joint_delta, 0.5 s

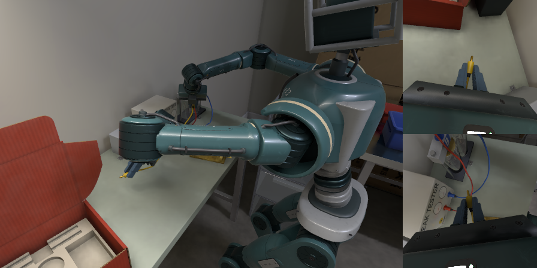R joints 96 6 -99 76 -108 101 122, 547 -59 175, 31 -43 -85, -81 -59 0, 13. L joints 102 50 -122 109 -121 87 137, 484 347 101, 27 53 -80, 94 -33 10, 13. Torso joints 360. Base. Camera -79 718 671, 50 -67 -54, -79 -61 3

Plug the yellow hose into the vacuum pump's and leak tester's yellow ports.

R560523563531531455313487 L533575505581422394365487 B500500500
